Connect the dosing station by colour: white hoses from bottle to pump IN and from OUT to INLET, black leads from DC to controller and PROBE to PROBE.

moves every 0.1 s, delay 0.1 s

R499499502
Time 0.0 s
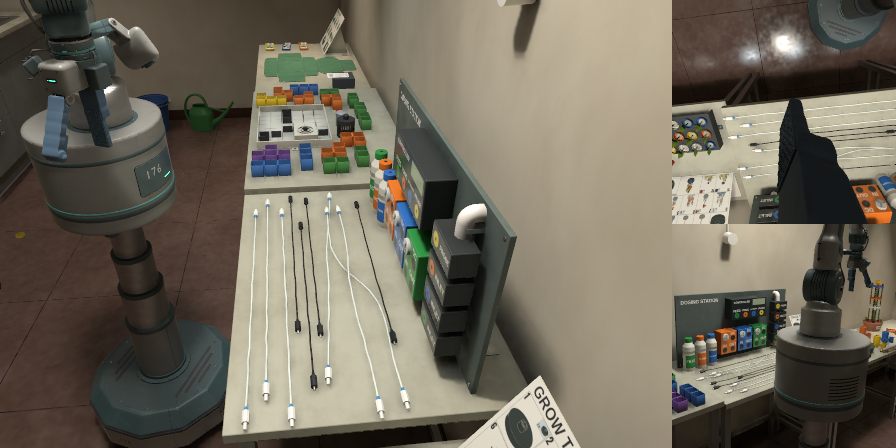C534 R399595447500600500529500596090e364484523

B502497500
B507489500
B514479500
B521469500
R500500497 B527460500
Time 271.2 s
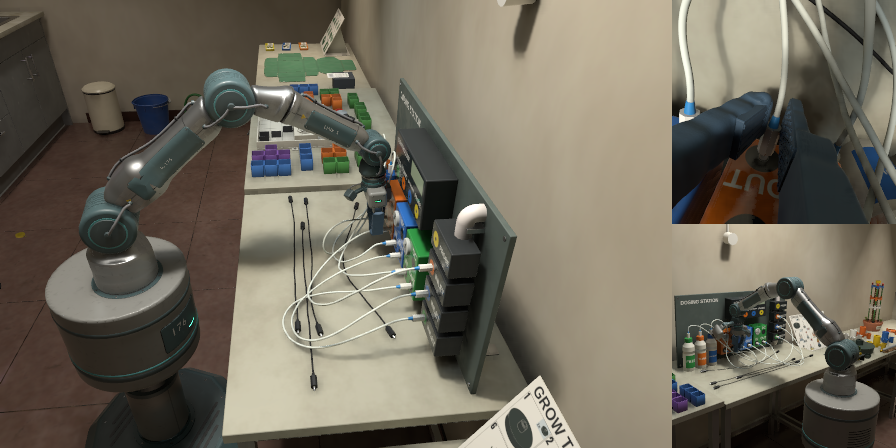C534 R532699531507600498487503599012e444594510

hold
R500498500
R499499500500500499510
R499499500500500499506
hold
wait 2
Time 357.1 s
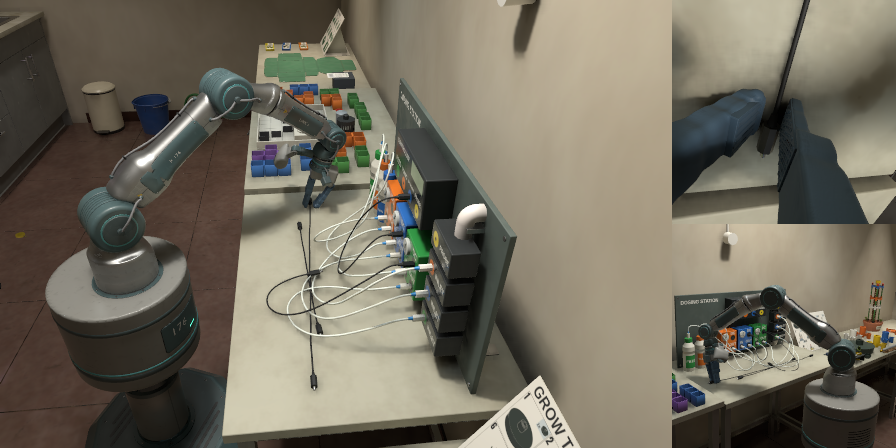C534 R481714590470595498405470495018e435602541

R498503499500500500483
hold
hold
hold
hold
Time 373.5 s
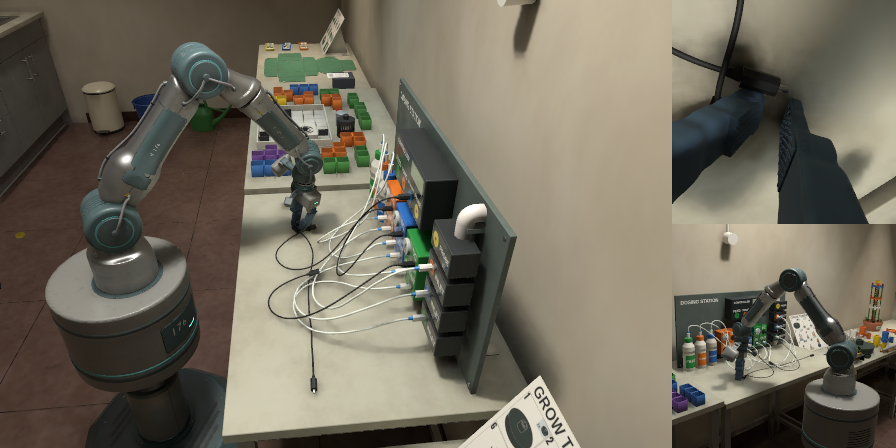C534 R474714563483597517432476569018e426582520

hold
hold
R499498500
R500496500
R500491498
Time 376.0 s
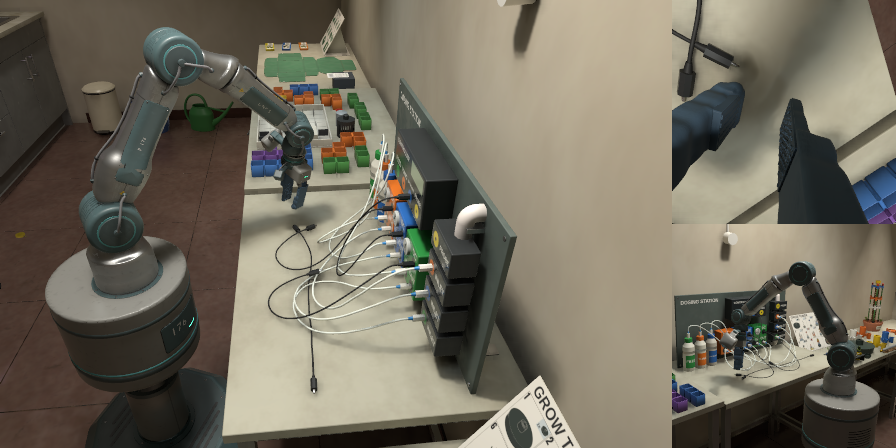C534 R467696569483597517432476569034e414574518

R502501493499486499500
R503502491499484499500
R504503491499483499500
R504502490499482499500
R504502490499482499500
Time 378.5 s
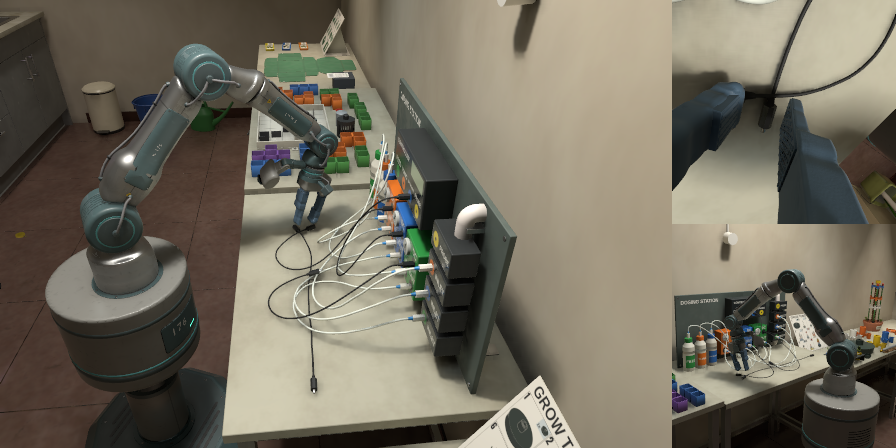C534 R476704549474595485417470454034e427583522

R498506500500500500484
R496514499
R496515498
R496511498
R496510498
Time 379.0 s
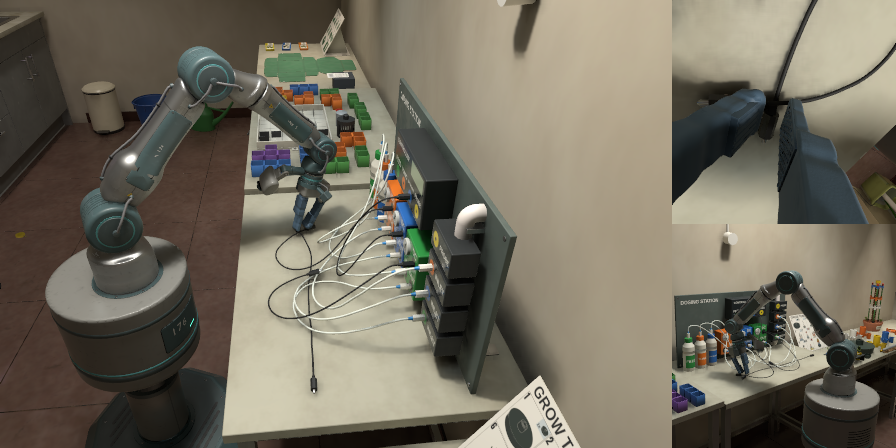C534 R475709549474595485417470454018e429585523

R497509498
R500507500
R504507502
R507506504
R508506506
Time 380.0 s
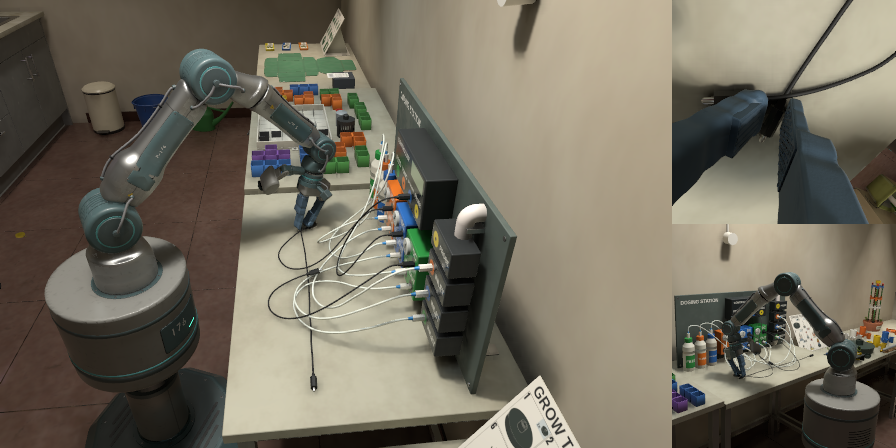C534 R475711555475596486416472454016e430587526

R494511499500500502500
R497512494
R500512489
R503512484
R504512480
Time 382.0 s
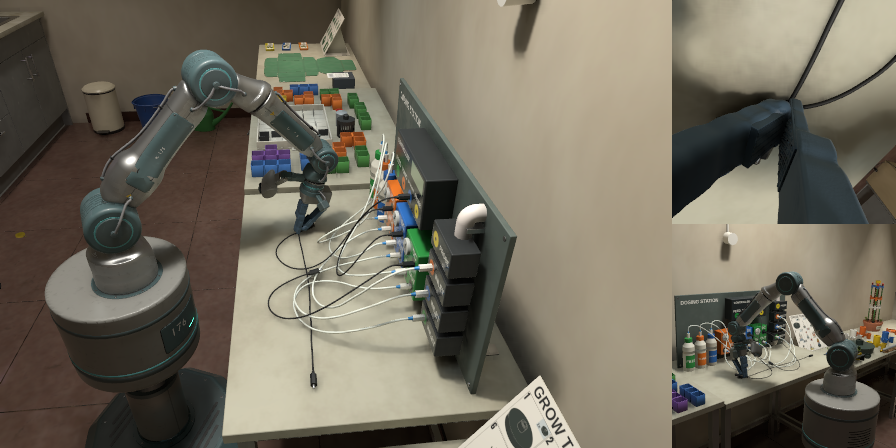C534 R476713552472596497409472470000e432586522

R495497499
R495488499
R497481499
R498480499
R499488500
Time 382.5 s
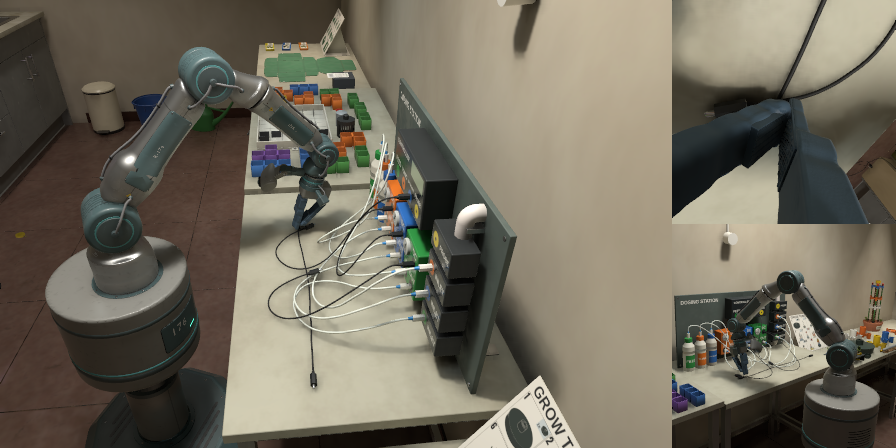C534 R475708552470595496409470470000e430585521

R499495500
hold
hold
R504494500497499499534
R508491501495498498500
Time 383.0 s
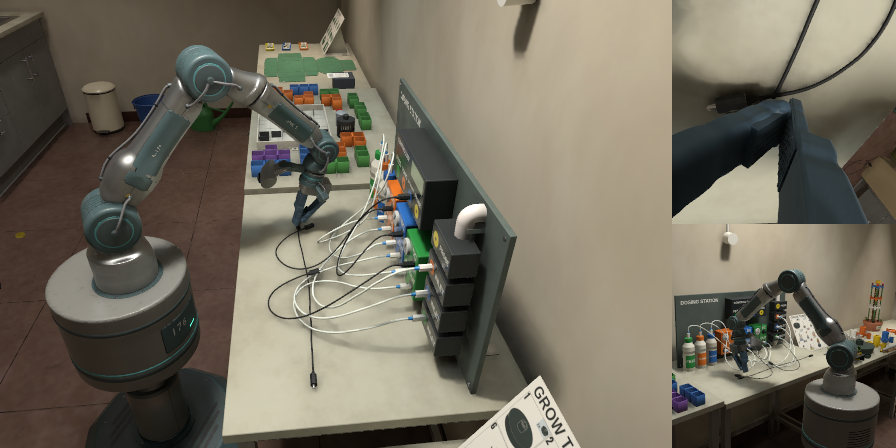C534 R475706552470595496409470470000e429584520

R505493502496499498500
R501497500
hold
hold
hold
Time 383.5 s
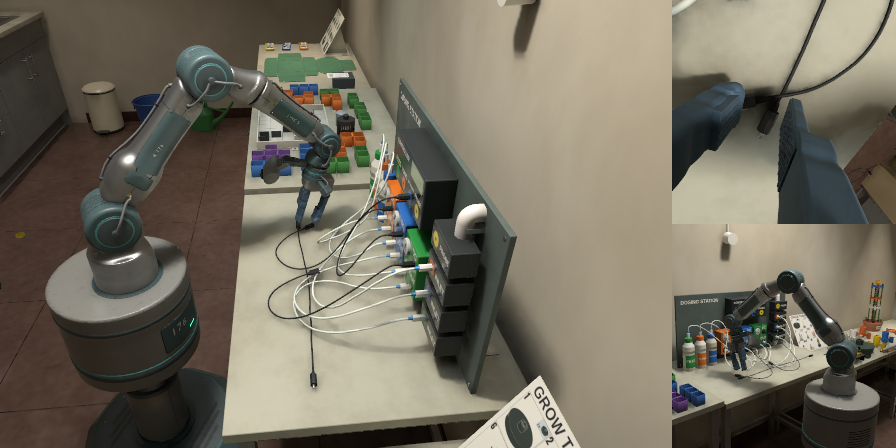C534 R478704552472596491409470471034e429584522

hold
R496503500500506500484
R494507501500512500500
R493509502500514500500
R493509502500514500500
R494509501500510500500
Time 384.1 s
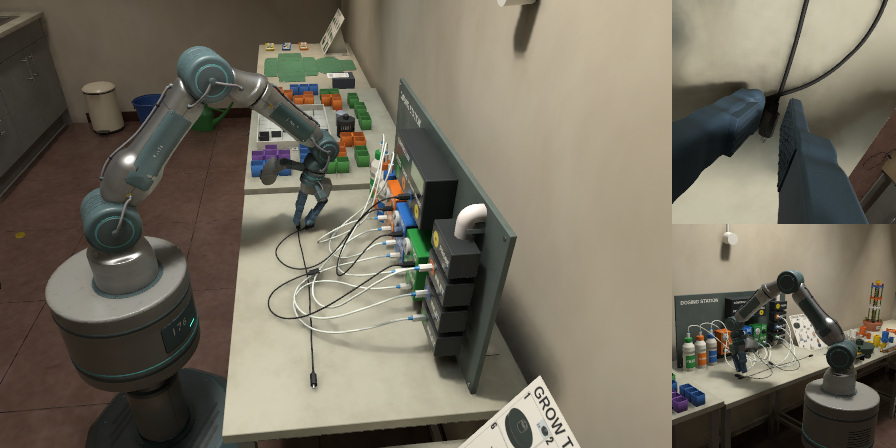C534 R475707553471595496406470486018e429584522

R495508500
R496508499501501500500
R496508499
R499506499
R503506499499500501500
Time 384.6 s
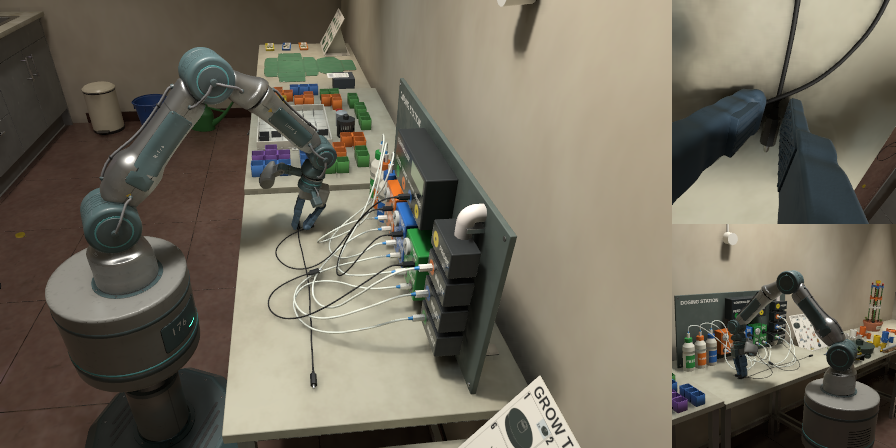C534 R474711554471596499405471493017e430585522

R506506500
R507505502
R504505506
R499505509
R496505513
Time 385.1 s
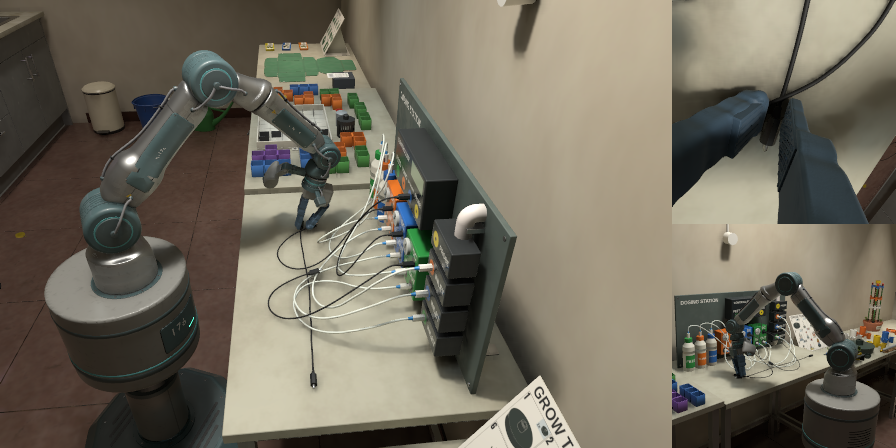C534 R477711555471596498405471493016e432587523

R494506514
R494506514
R494506513
R493509508
R496511503
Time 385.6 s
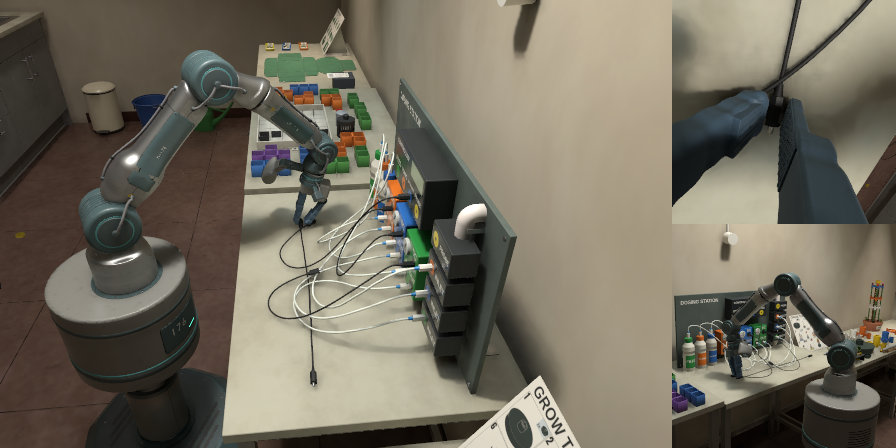C534 R475711561472596498404471494015e431588526

R498511496
R498511491
R498511486
R498511482
R496512480
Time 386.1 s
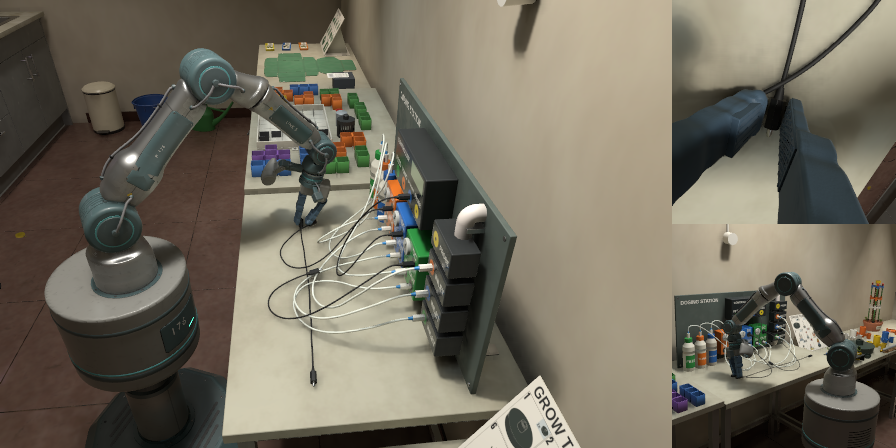C534 R476711559474597499404474492017e430587525

R494512482
R494511485
hold
hold
hold
R494513493498502504500
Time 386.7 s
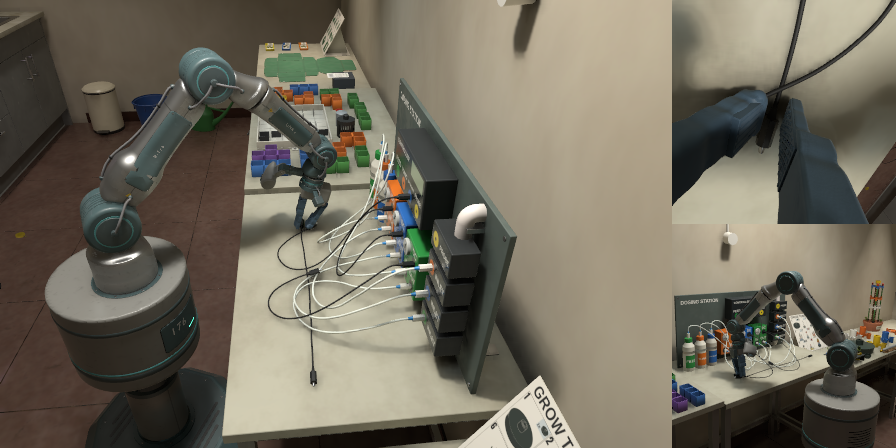C534 R476711555474596499404474492016e430586522

R494514493498503504484
R493514492
hold
hold
R497502499
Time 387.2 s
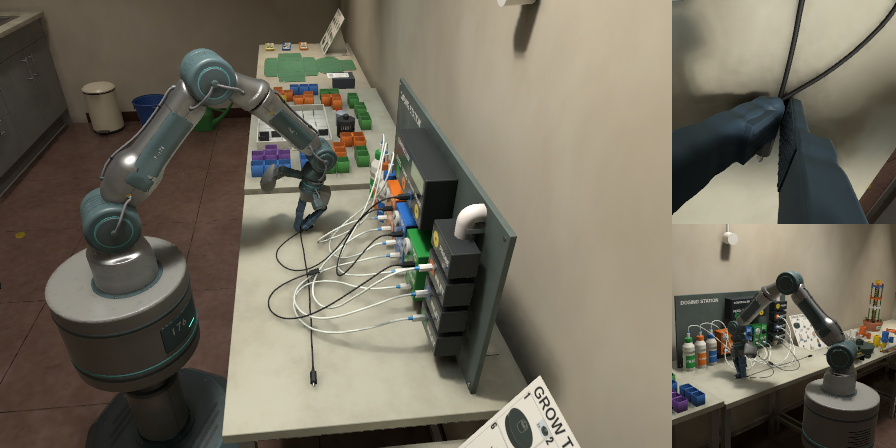C534 R475714553472596500404472494000e431586522

R497493499
R497484499
R498477500
R499479500
R499488500
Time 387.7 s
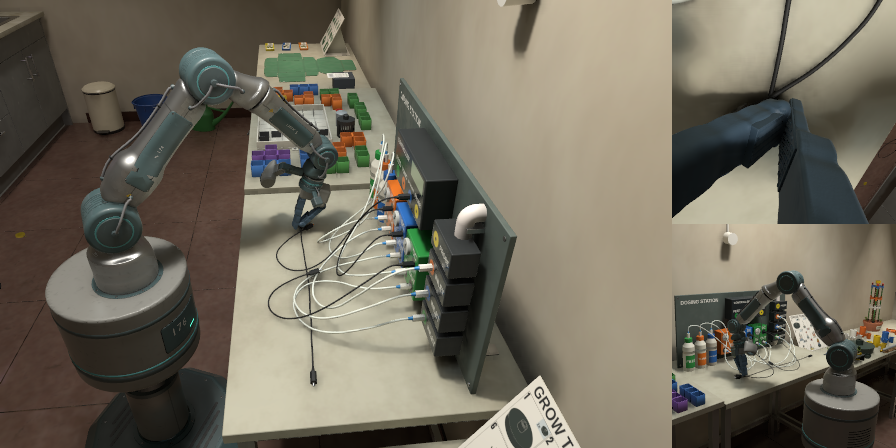C534 R475709553470595499405470495000e430585521

hold
R499499499
hold
R499498499
R501496500500500500534
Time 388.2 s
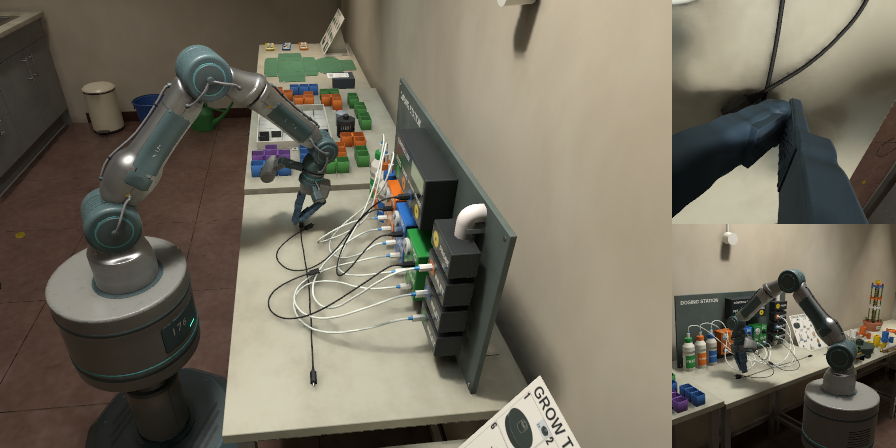C534 R475706553470595499405470495000e429584520

R506492500
R507491500
R504494500
hold
hold
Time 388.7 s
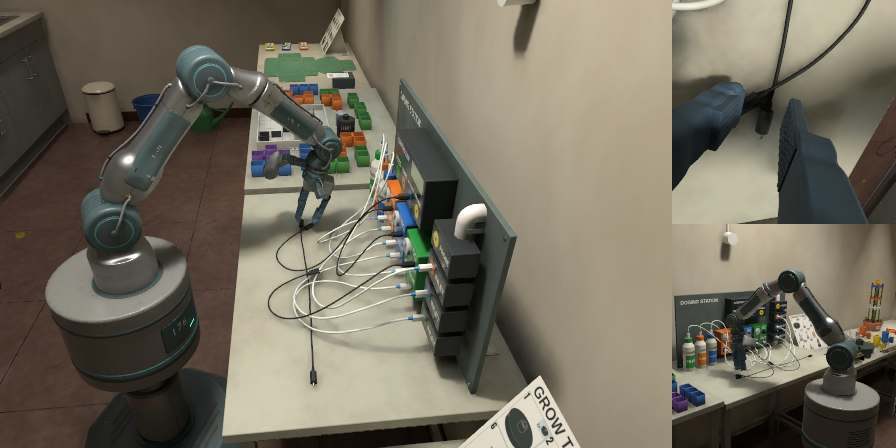C534 R477703554470595499405470495034e429584520

hold
hold
R502508496500501500466
R505516494500502500500
R505518494500502500500
R503515495500502499500
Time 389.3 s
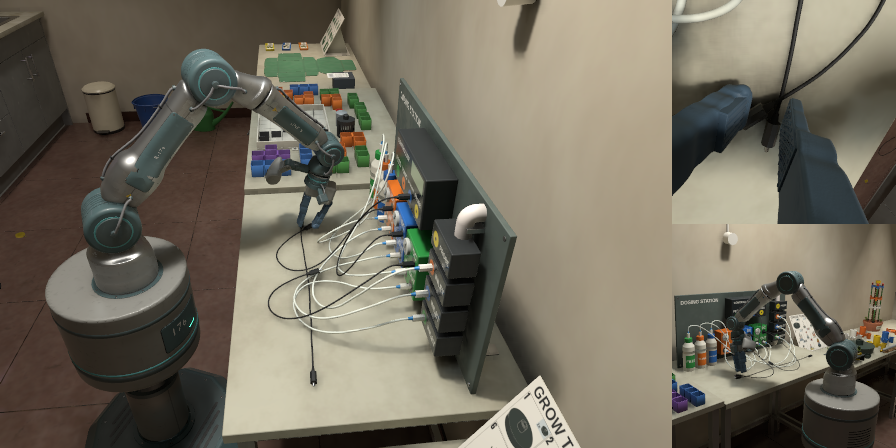C534 R479708552469595499405469496018e431586520

R499513496
R498510498
R503506500
R508503500
R511503500
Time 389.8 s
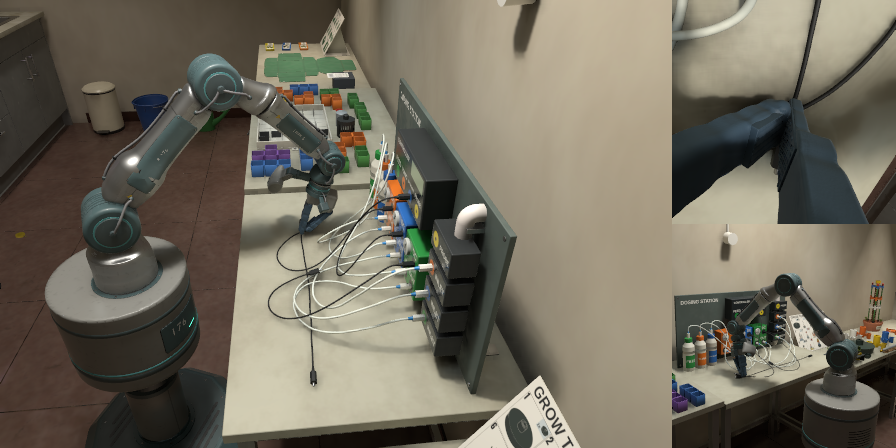C534 R480713551470595499405470498000e434588521

R511502501
R507500501
R502496500500500500512
R498488501
R493481504
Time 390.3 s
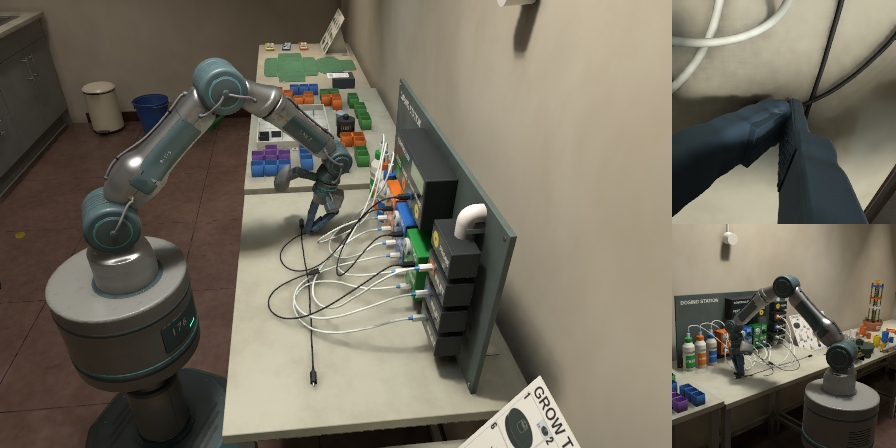C534 R484713551469595499405469498004e437591521

R486486511500500499500
R482495516
R482502516
R486505513
R491507507
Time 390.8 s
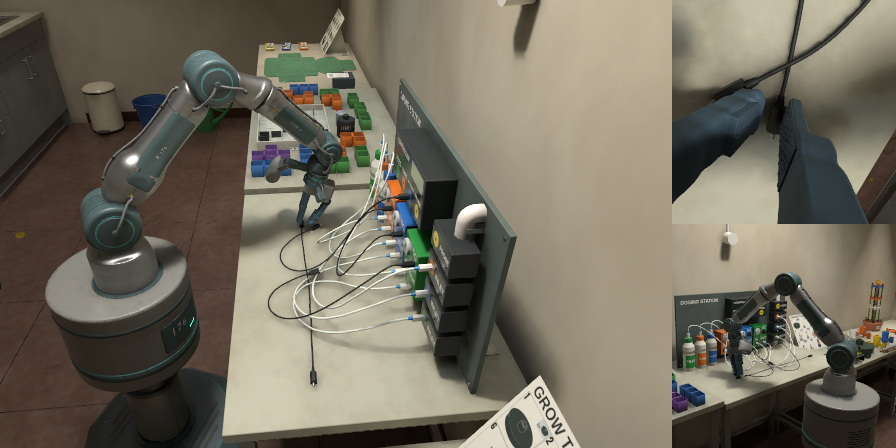C534 R477710559470595499405470498018e431587524

R494508501
R496508499
R496508498
R497505495
R499500491
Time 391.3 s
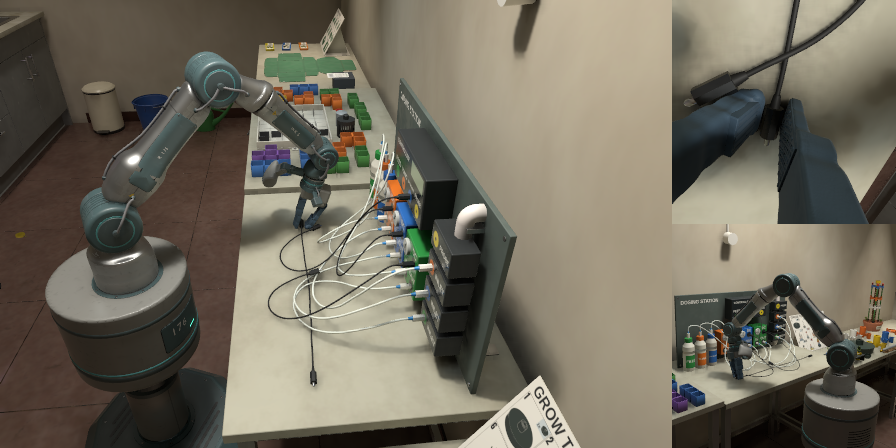C534 R475714559470595499405470498018e432588525

R499500488
R499500488
R499500492
hold
hold
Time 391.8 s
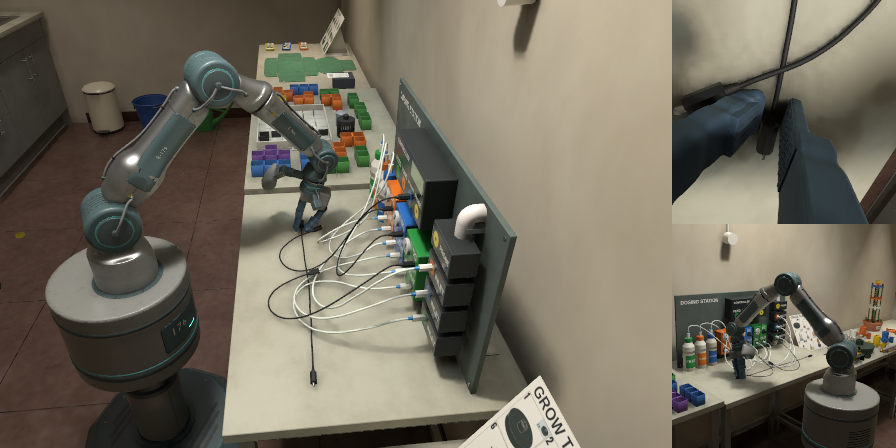C534 R475714556470596500405470497018e432587523

R498500498
hold
hold
R499501498500499501500
R500503497500497501482
R500503497500496500500
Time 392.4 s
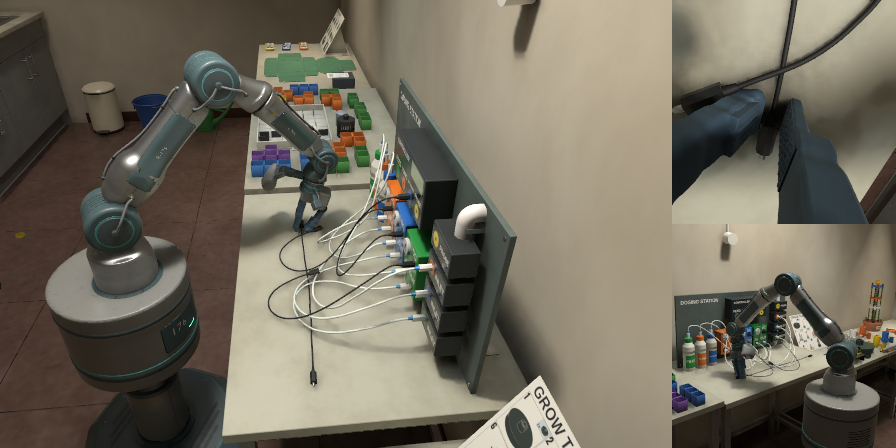C534 R475714555470595499405470497017e432587523

hold
hold
hold
hold
hold
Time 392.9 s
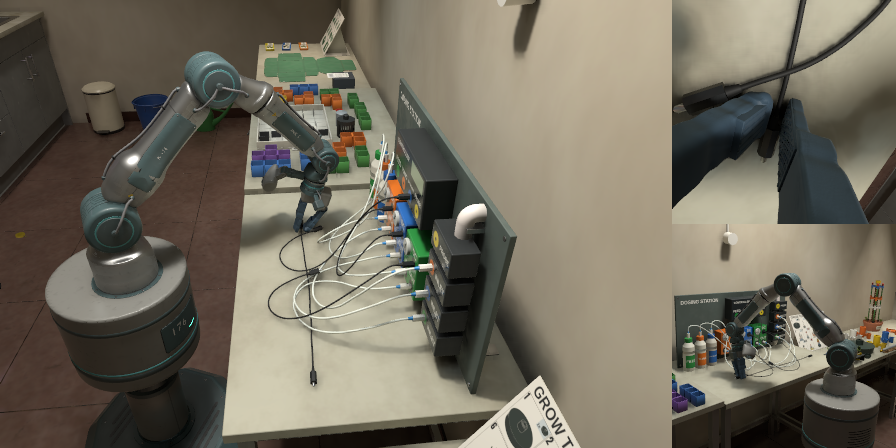C534 R475714555470595498405470493012e432588523

R498496498
R498487498
R499479499
R499478500
R499484500
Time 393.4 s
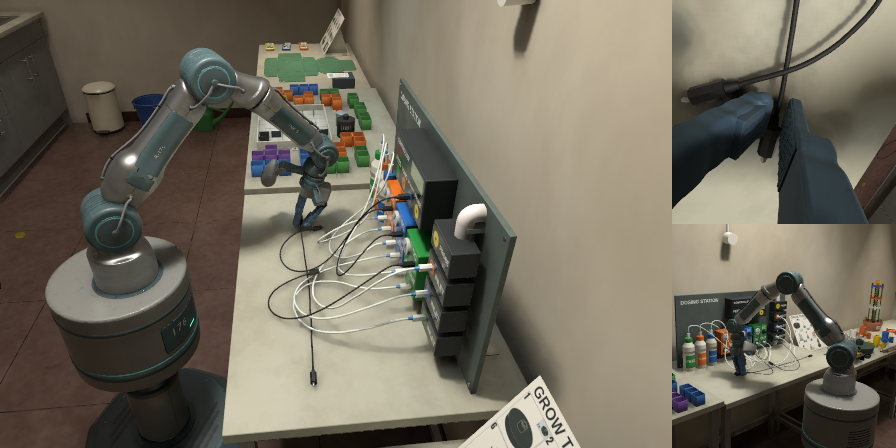C534 R475709555470595498405470493012e430585522

hold
hold
hold
hold
R493501508
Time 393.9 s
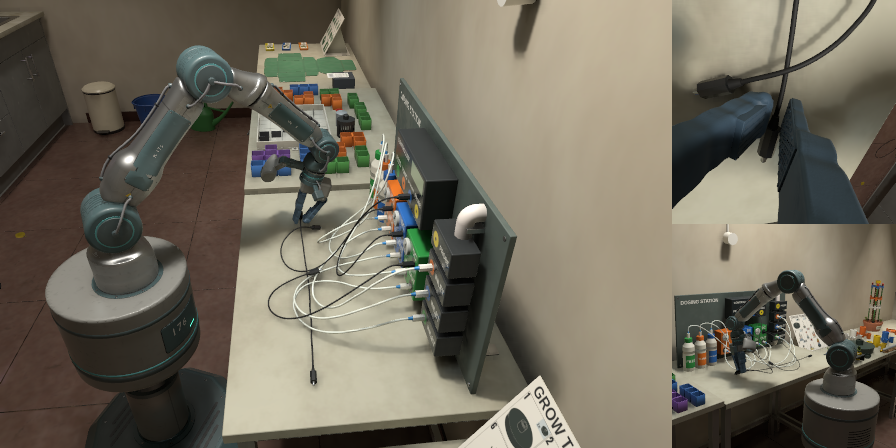C534 R475706555470595498405470493012e429584521

R488504518
R485507524
R485510524
R490513515
R495514506500500500510
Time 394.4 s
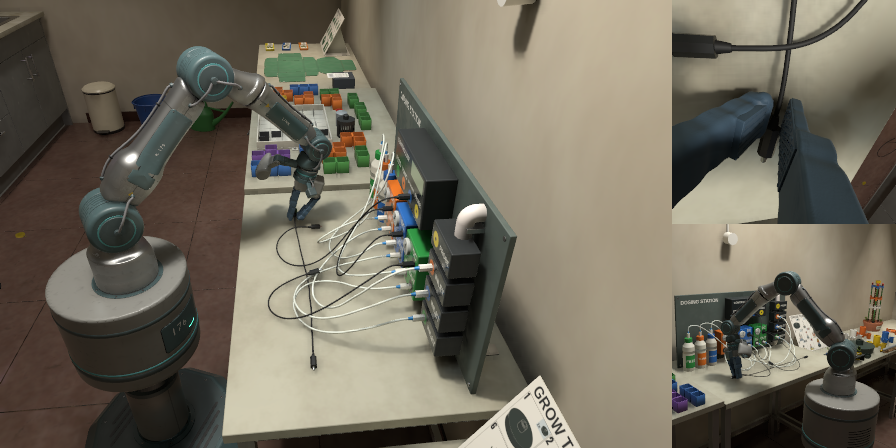C534 R470711565470595498405470493012e428586527

R498509501500500500506
hold
hold
hold
hold
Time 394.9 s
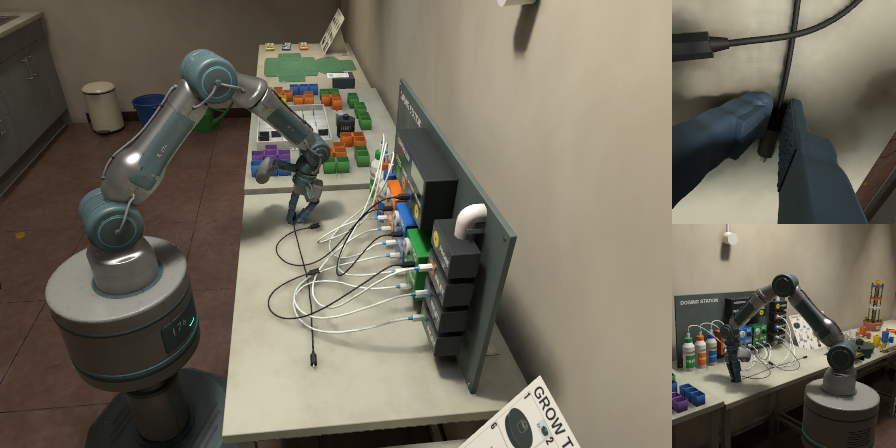C534 R469714566470595498405470493012e429588529

R499499499
hold
R499498499
R501493499
R503487500500500500517
R504481500
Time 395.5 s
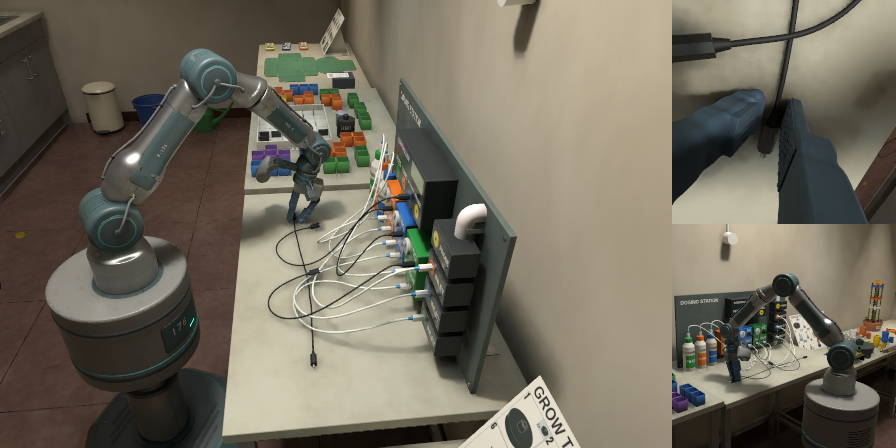C534 R470712566470595498405470493018e429588529

R503479500
R503481500
R501486500
R500492500
R499496499
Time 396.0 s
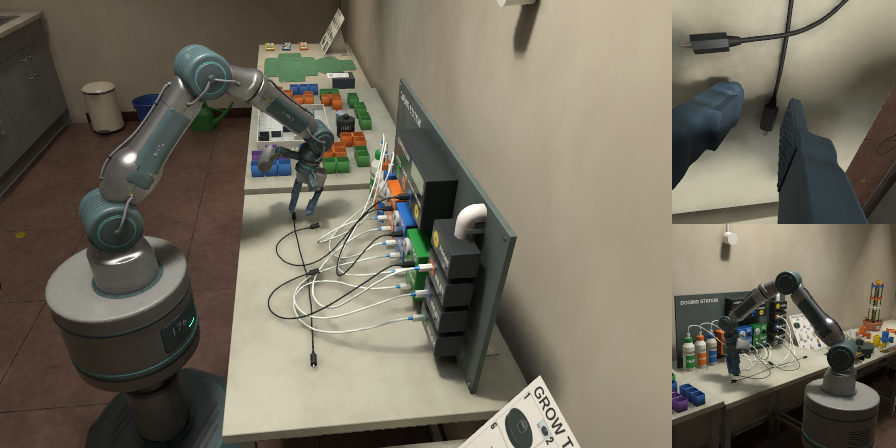C534 R472704566470595498405470493035e427585527

hold
hold
R505507497501500500465
R510515494
R511518493500500500500
R508516494
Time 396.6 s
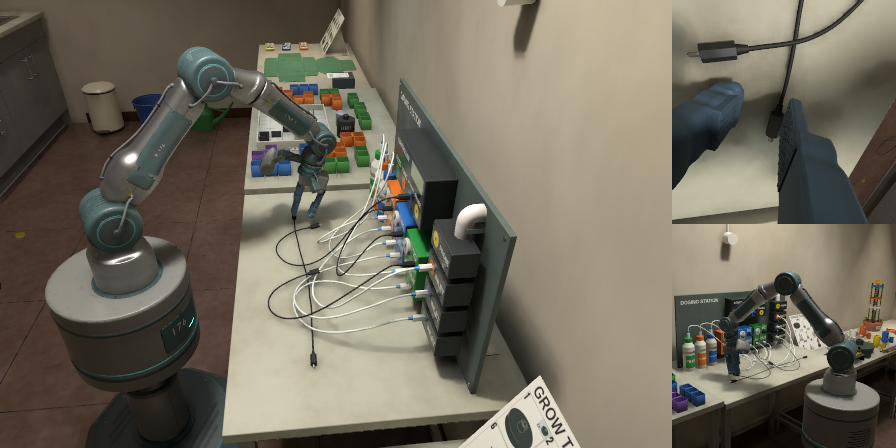C534 R474707565470595498405470493035e429587526

R502514496
R498511498
R502506499
R508501500
R512499501
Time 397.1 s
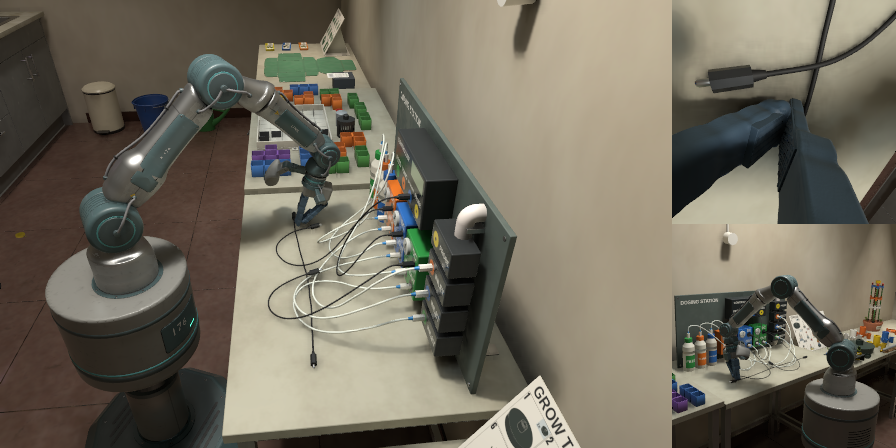C534 R476714563470595498405470493000e433591528

R512499501
R507497500
R502494500500500499518
R496486500
R491480501
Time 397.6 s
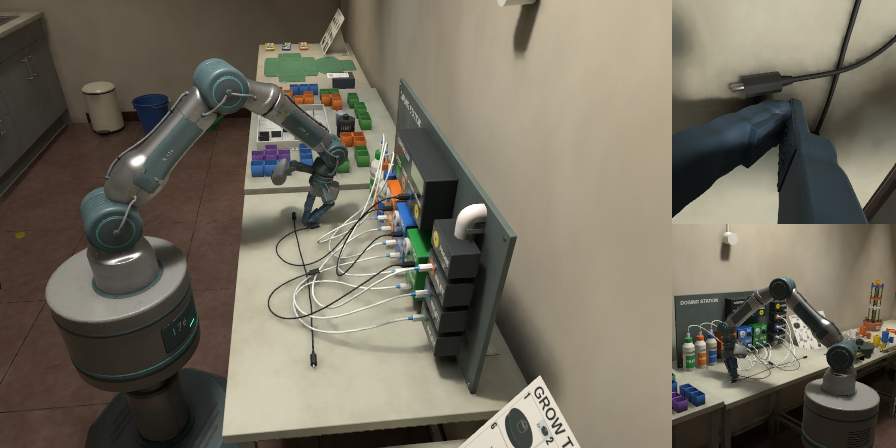C534 R481713564470595498405470493000e435593528

R483485503
R476495504
R476502505
R481506503
R489507501
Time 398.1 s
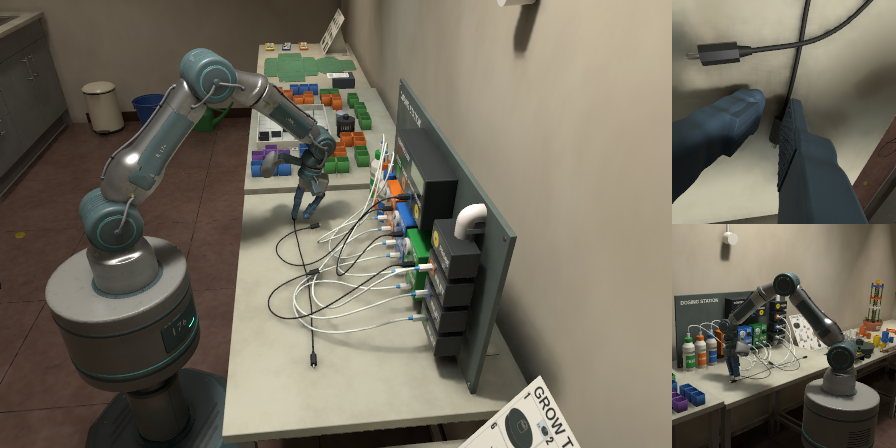C534 R472709566471596498405471493018e429587528

R494508500
R496508499
R497508499
R498505500502500501500
R499503500504501501500
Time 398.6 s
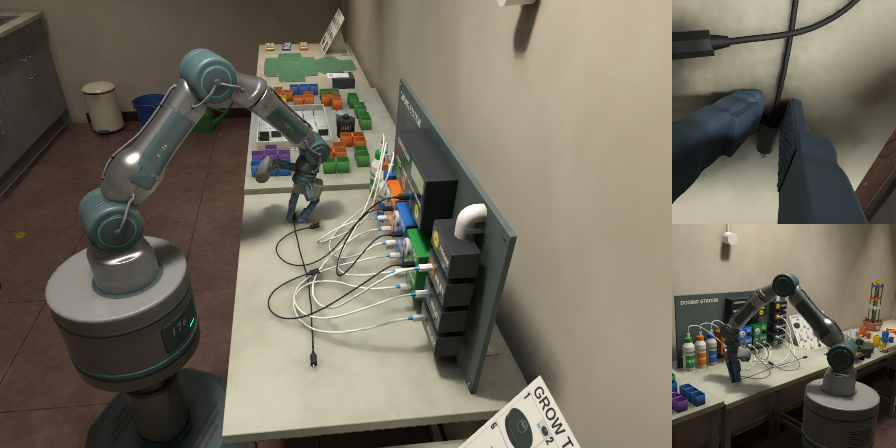C534 R469714566471596498405470493018e429588529

hold
R498503500501500500483
hold
R498502500500500501500
hold
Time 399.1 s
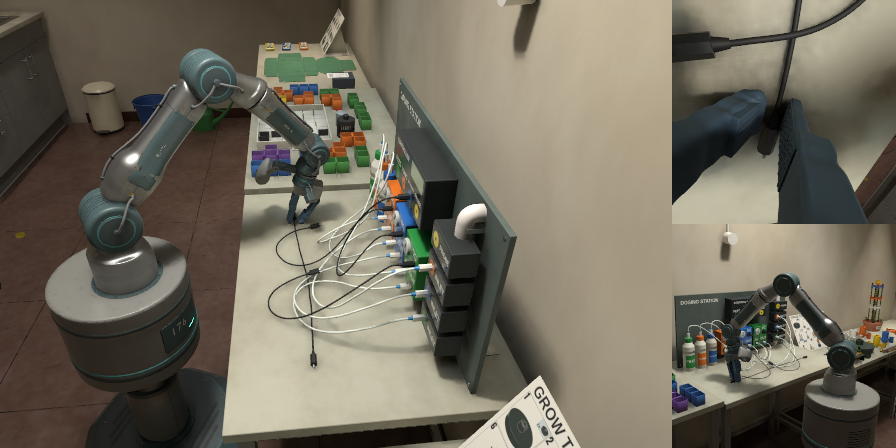C534 R469714566471596501405471493013e429587528

R497502499
hold
R497501499
R497493499
R497484500
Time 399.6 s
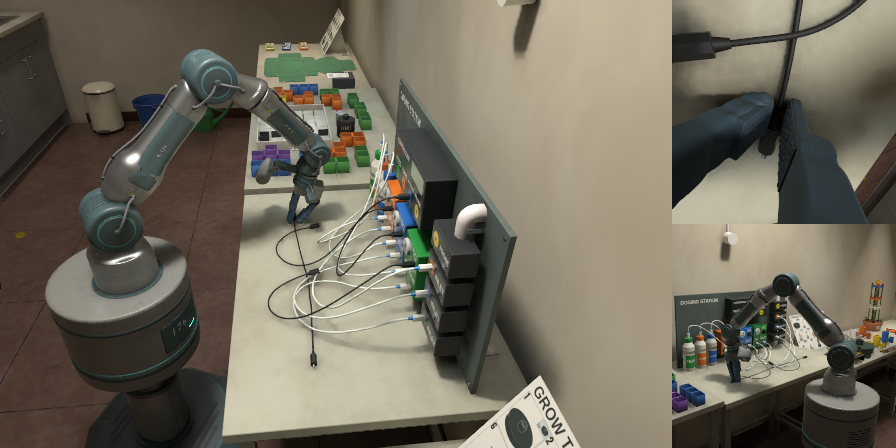C534 R469714566470595501405470493011e429588528

R498478500
R499479499
R500487499
hold
R499499500
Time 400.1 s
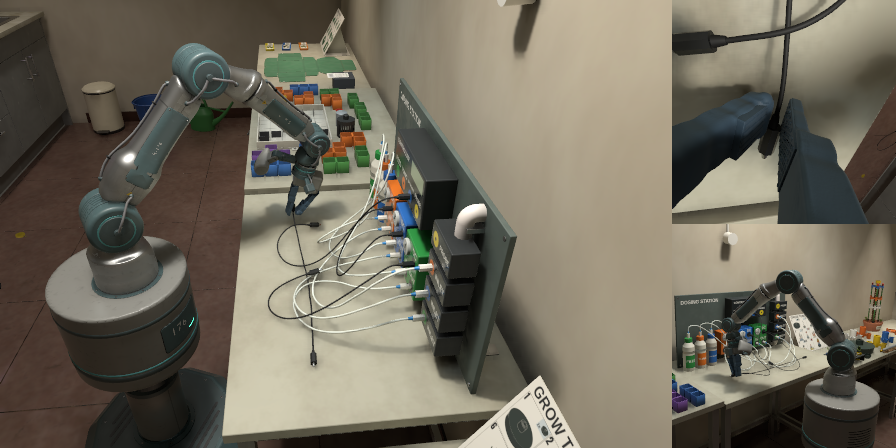C534 R469706566470595501405470493011e426584526

hold
hold
hold
hold
R501489495500505499500
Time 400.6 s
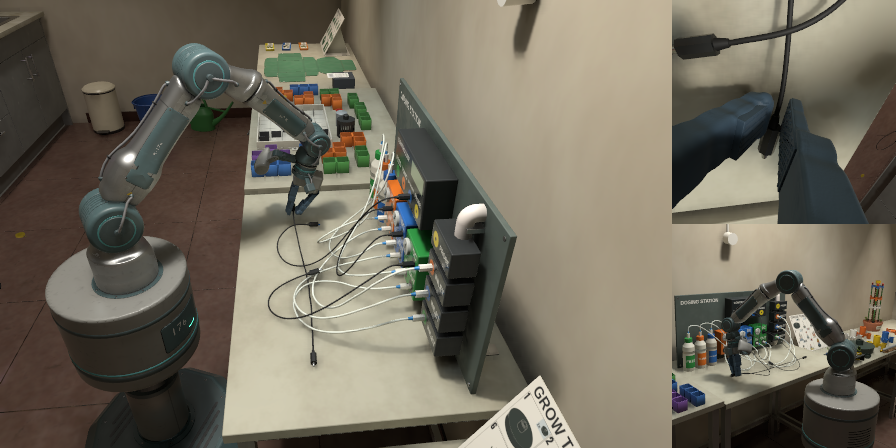C534 R469706566470595501405470493011e426584526

R504477490499510498500
R507467485498514497500
R509463482498516497500
R511462480498517497500
R513462479498518497500
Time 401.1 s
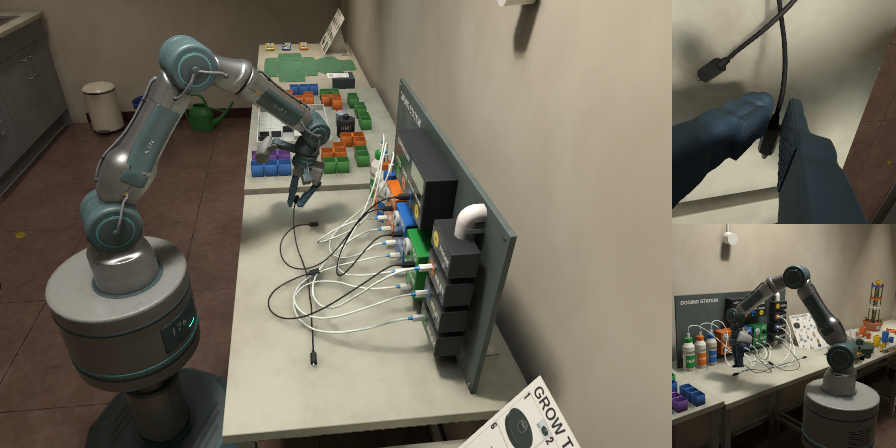C534 R472694561474596505404474512011e420577519

R515463478498518497500
R517464478498518496500
R519466477498518496500
R520467476498518497500
R522470475498518497500
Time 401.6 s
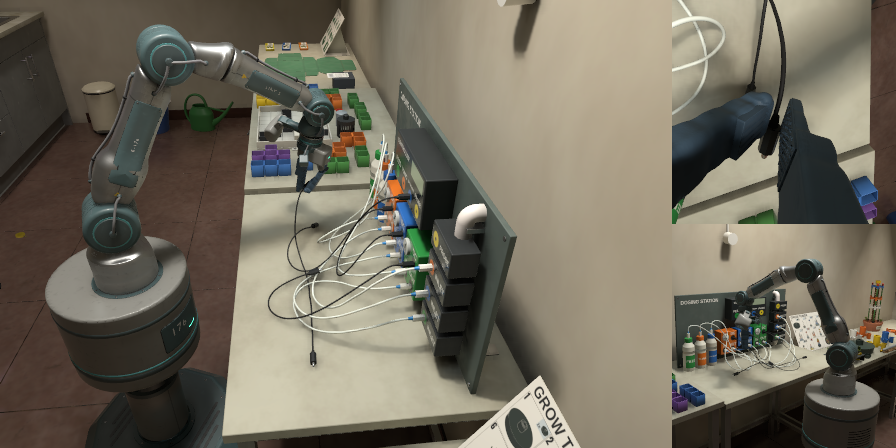C534 R482673547484598509415481549011e412570507

R523471475498519497500
R524473474498519497500
R525474474498518497500
R527476474499518497500
R527478474499518496500
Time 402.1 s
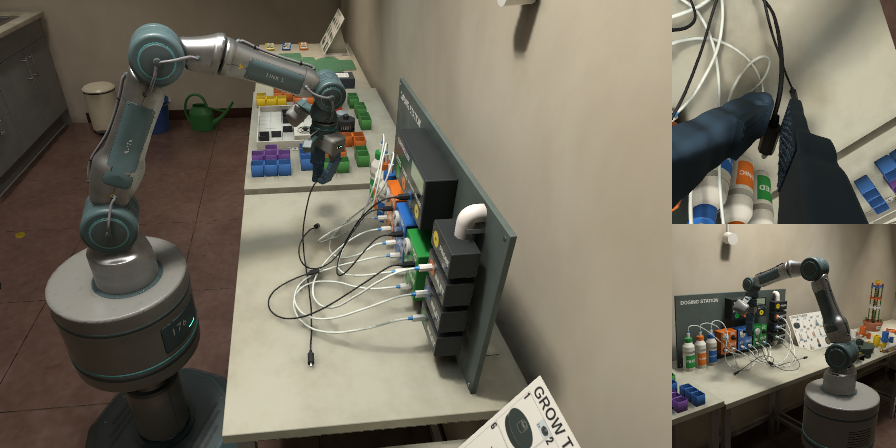C534 R494659534491599511434486574011e412569502

R528479473499518496500
R529480473499518497500
R530483473499519497500
R530485473499518497500
R530486474499518496500
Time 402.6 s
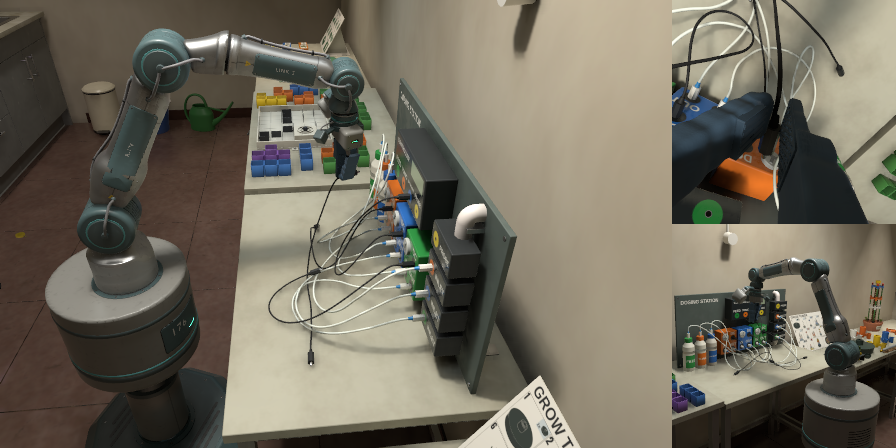C534 R510649519500599511463490593011e417571497

R530490476500517496500
R527497482500512497500
R524504489500507498500
R520508495500504499500
R515509498
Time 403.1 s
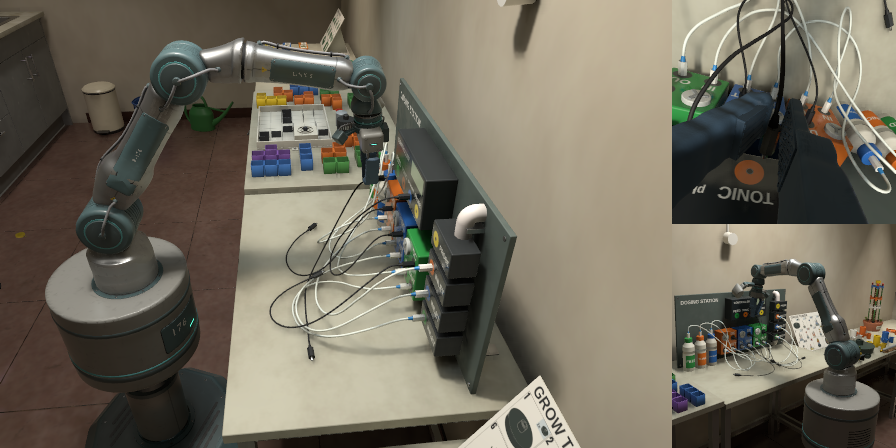C534 R526646508507599509488492599011e426576495

R508506499
hold
hold
hold
hold
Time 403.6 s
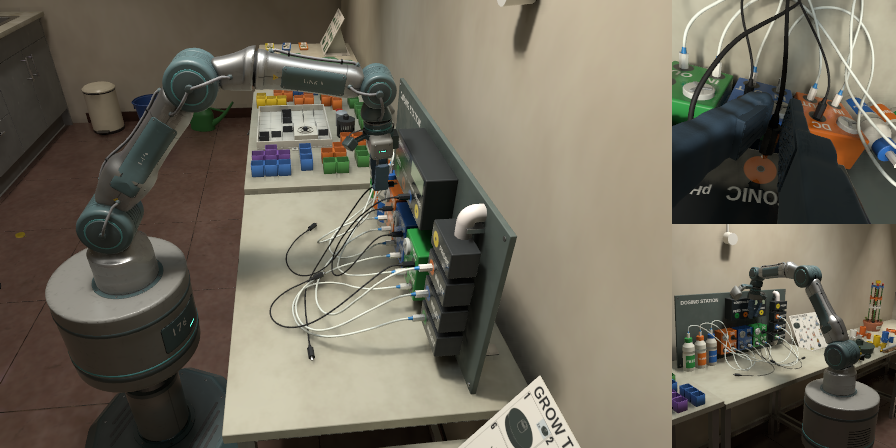C534 R530649508508599509489492599011e430579495

R501499500
R504499501
R505499501
R505499501
R504498500
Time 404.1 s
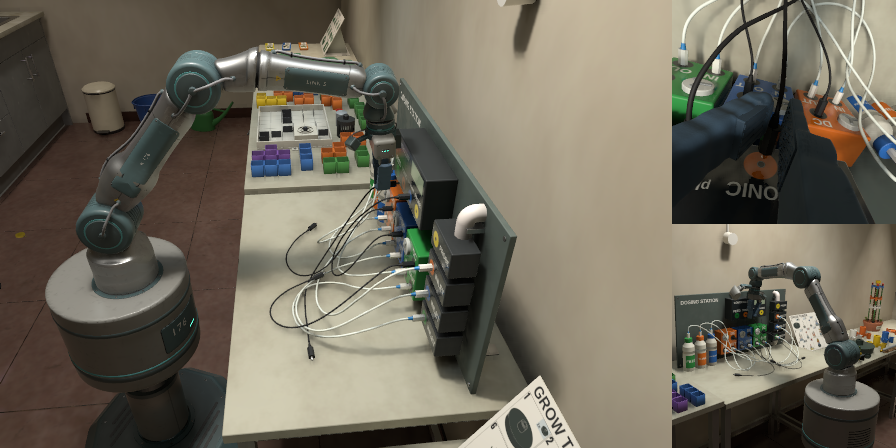C534 R532649508508599509489492599011e432580495

R503498500
R503498500
R504498500
R504497500
R504497500
